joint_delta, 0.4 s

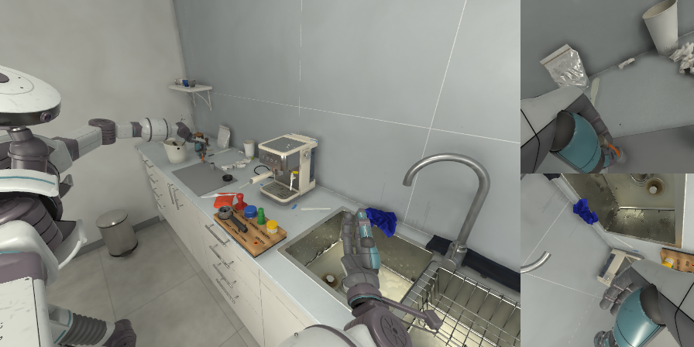R joints 115 91 -111 89 25 54 -117, 682 -590 325, 52 48 70, 47 53 -71, 36, tips 21 30 153, 34 86 155, 9 86 155. L joints 111 61 -105 58 82 -42 26, 863 699 66, 0 0 -100, -93 -36 0, 0, tips 22 -45 153, 25 -72 155, 9 -54 87. Torso joints 487. Base. Camera 217 -811 696, 55 71 -45, 77 -63 -5

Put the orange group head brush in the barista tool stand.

R501501500500500500501500t500500500m500500500 L556525481578474465531500t501491497i502510497m500500495 B500500500
